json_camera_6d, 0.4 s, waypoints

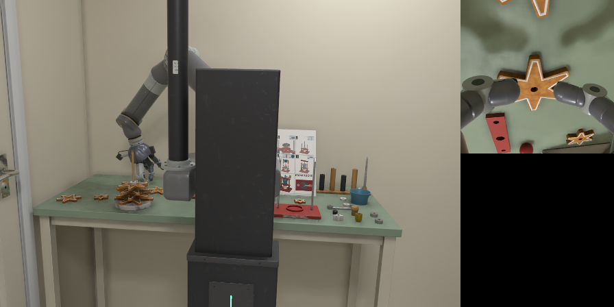R -345 121 1664, 24 92 30, 9 -33 94, 31, tips 0 -29 158, 30 124 157, 0 26 160, -30 125 157. Base. Camera 491, 2 -98 -19
{"arm": {"position": [-0.345, 0.121, 1.664], "rotation": [-0.967, 0.199, 0.161, 0.090, -0.328, 0.941], "gripper": 0.031, "thumb": [0.000, -0.029, 0.158], "index": [0.030, 0.124, 0.157], "middle": [0.000, 0.026, 0.160], "ring": [-0.030, 0.125, 0.157]}, "base": [0.000, 0.000, 0.000]}

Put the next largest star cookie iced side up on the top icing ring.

{"arm": {"position": [-0.340, 0.143, 1.673], "rotation": [-0.975, 0.178, 0.133, 0.067, -0.334, 0.940], "gripper": 0.032, "thumb": [0.000, -0.029, 0.158], "index": [0.030, 0.124, 0.157], "middle": [0.000, 0.026, 0.160], "ring": [-0.030, 0.124, 0.157]}, "base": [0.000, 0.000, 0.000]}
